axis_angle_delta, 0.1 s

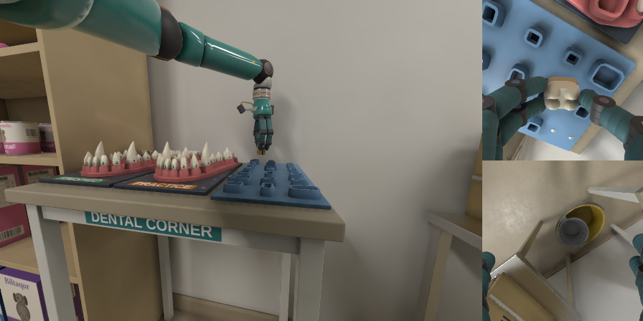R 433 -72 196, 0 0 -100, 0 100 0, 126, tips 0 -75 146, 12 74 147, -12 74 147. L 594 417 62, 0 0 -100, 51 86 0, 30, tips 0 24 146, 12 -23 147, -12 -23 147. Base. Head 46 8. Camera 159 66 88, 69 71 -14, 72 -70 0

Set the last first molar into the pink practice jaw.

right position: 0.0 0.0 0.0
left position: -1.9 2.9 0.0; rotation: 0.00 0.00 1.00 24.2; gripper: 1.5; thumb: 0.0 -0.4 -0.1; index: 0.0 0.3 -0.1; middle: 0.0 0.3 0.0
base: 0.0 0.0 0.0
